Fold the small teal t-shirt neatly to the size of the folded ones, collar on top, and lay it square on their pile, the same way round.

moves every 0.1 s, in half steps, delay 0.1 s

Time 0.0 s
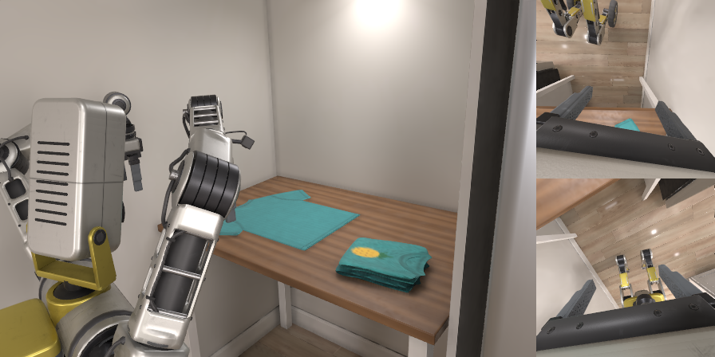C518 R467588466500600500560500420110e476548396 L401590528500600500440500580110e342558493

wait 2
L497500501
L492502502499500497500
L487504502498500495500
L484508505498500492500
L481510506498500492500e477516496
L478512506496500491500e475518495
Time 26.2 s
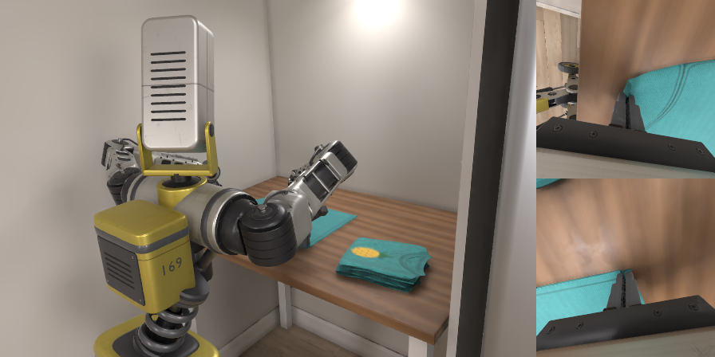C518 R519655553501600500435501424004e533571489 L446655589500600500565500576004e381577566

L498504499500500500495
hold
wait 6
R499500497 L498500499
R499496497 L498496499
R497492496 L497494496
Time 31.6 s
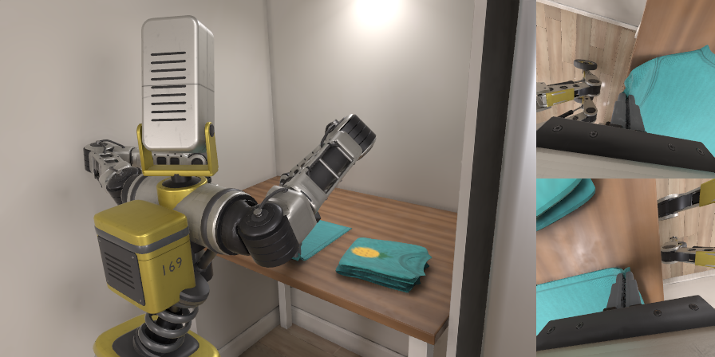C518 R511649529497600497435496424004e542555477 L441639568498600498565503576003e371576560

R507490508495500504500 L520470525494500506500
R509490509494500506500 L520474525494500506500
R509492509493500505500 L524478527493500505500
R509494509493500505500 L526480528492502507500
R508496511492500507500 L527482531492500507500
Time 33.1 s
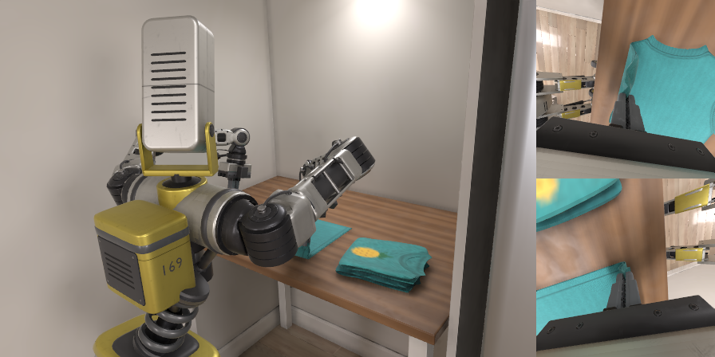C518 R518646537480595477438469428004e541568483 L462630593480595477562530572003e409569571

R506502506495500504500 L515506518495500504500
R505502503495500504500 L512508516496500503500
R503502504 L511508513498500504500
hold
R502502501499500502500 L502502501499500502500
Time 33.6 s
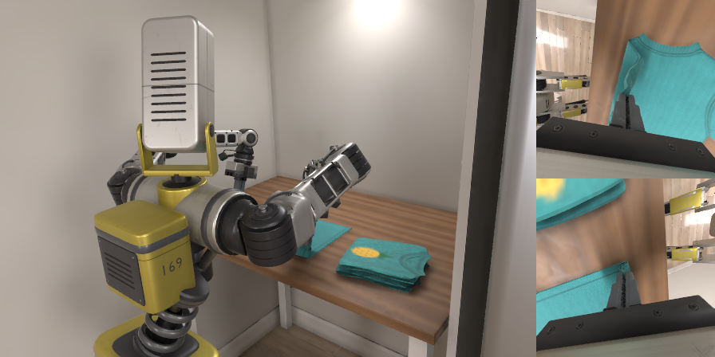C518 R519647538478594474438466429004e540571484 L465631596478594474561534571003e416571572

R500500500
hold
hold
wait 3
L498500499
R497500496 L496500498 B501500500
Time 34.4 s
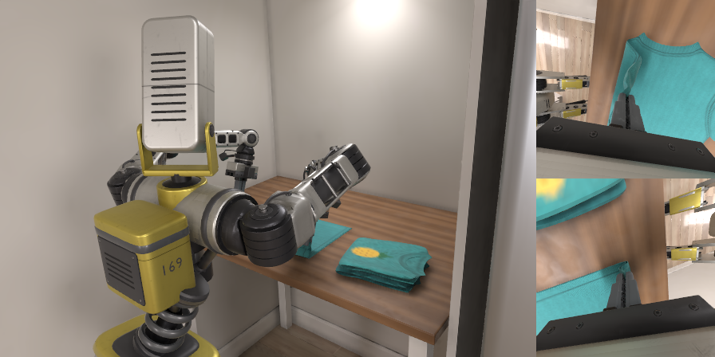C518 R519647538478594474439466429004e540571485 L465632596478594474561534571003e416571572

R495500493 L496500495e492492498 B503500500
R495500493 L494500494 B505500500
R493500492 L491498491 B507500500
R490500490 L491500488 B508500500
R489500487 L489500487 B509500500
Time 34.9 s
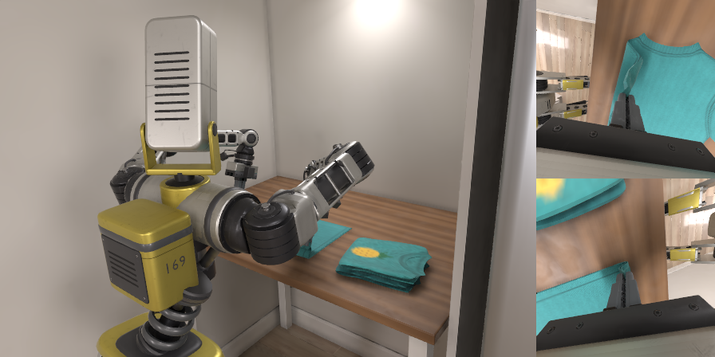C518 R519647538478594474439466429004e543570485 L465631596478594474561534571003e415570574

R488500484 L487500486 B510500500
R486500483 L485500482 B512500500
R483500481 L485500482 B513500500
R483500481 L483500481 B513500500
R482500479 L482500479 B514500500
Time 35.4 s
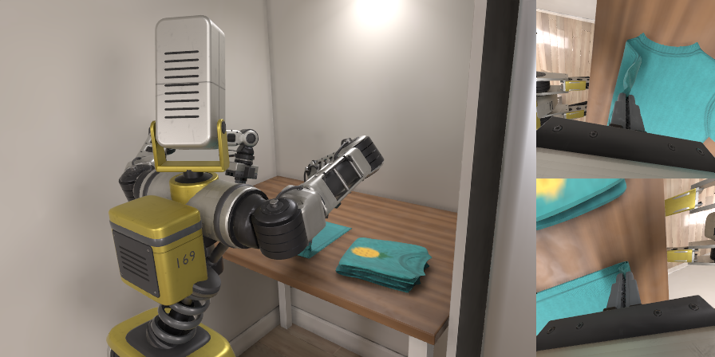C518 R519647538478594474439466429004e549567488 L465632596478594474561534571003e413569578

R480500478e502482492 L480500478 B515500500
R480500478e501482494 L480500478 B516500500
R479500477 L479500477 B516500500
R480500475 L479498477 B516500500
R480500475 L479500477 B517500500
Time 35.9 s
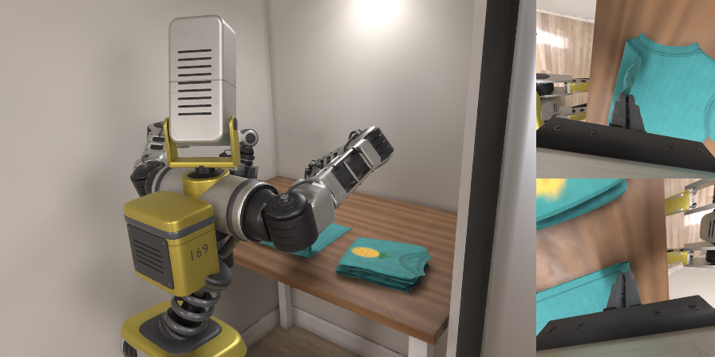C518 R519647538478594474439466429004e556563492 L465631596478594474561534571003e411569584

R479500477 L480500475e472496494 B517500500
R479500477 L480500475e476494494 B517500500
R480500475 L480500475 B516500500
R480500478 L479500477 B516500500
R480500478 L479500479 B515500500
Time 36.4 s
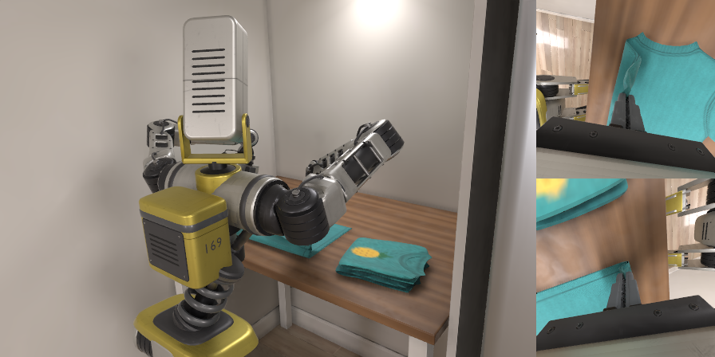C518 R519647539478594474439466429004e563561497 L465631596478594474561534571003e409569589

R480498478 L482500479 B515500500
R482498479 L482500479 B514500500
R483500481 L483500481 B514500500
R485500482 L485500482 B513500500
R486500483 L486498483 B511500500
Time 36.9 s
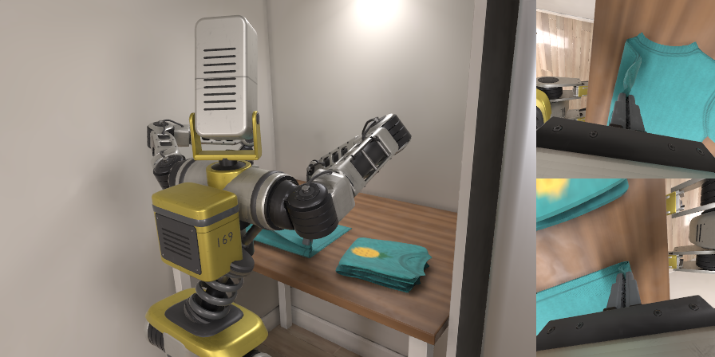C518 R520647539478594474439466429004e568559502 L466632597478594474561534571003e408570593

R487500486 L487498486 B510500500
R487500486 L487500486 B509500500
R491500488 L491500488 B508500500
R491500491 L493500492 B506500500
R495500493 L493500492 B505500500
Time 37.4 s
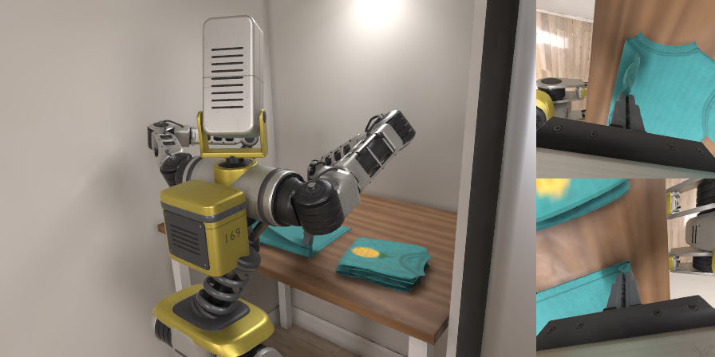C518 R520647539478594474439466429004e571558505 L466631597478594474561534571003e408571595

R496500495 B504500500
R497500496 L496500498
hold
hold
hold
